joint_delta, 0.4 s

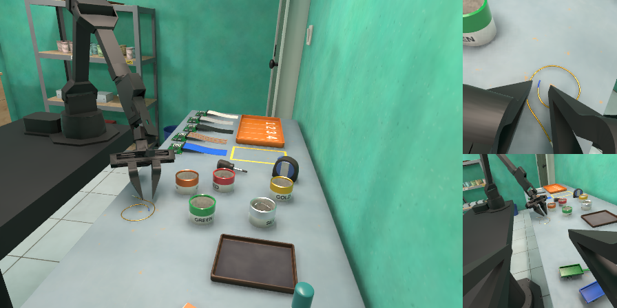R joints -1 -15 143 81 74 49, 307 -283 221, 14 95 -29, 99 -12 9, 66. L joints 35 19 125 98 19 59, 394 158 30, 30 -61 -74, -90 -44 0, 20. Camera 624 -410 407, -6 91 -40, 99 10 7

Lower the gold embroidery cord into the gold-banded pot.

L505528500546500457493
